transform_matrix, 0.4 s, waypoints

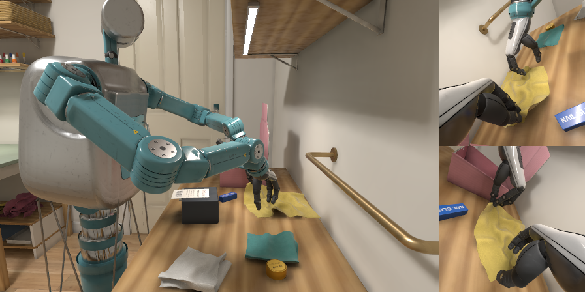R 578 -40 41, 3 2 -100, 64 77 4, 50, tips 15 14 124, 21 79 126, 4 79 125. L 551 114 62, 1 -1 -100, -82 57 -2, 0, tips 15 -37 126, 22 -49 125, 4 -50 126. Base. Camera 481 -845 378, -6 98 -19, 100 6 0
right matrix: -0.767 0.642 0.026 0.578 0.642 0.766 0.025 -0.040 -0.004 0.036 -0.999 0.041; gripper: 0.050; thumb: 0.015 0.014 0.124; index: 0.021 0.079 0.126; middle: 0.004 0.079 0.125
left matrix: -0.574 -0.818 0.014 0.551 -0.819 0.574 -0.006 0.114 -0.003 -0.015 -1.000 0.062; gripper: 0.000; thumb: 0.015 -0.037 0.126; index: 0.022 -0.049 0.125; middle: 0.004 -0.050 0.126
base: 0.000 0.000 0.000

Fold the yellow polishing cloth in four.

right matrix: -0.766 0.642 0.026 0.579 0.642 0.766 0.024 -0.039 -0.005 0.035 -0.999 0.021; thumb: 0.014 0.014 0.124
left thumb: 0.016 -0.052 0.121; index: 0.021 -0.042 0.123; middle: 0.004 -0.044 0.124
